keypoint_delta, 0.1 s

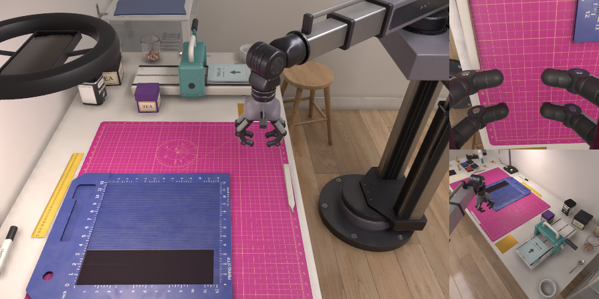R 95 651 785, 0 100 1, -100 0 2, 32, tips 18 -25 131, 18 23 131, -18 23 130, -18 -24 131. Camera 754, 0 65 76, 100 0 0

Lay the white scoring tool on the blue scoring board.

R543500461496500500505500500t500502499i500501500m500501500r500500500
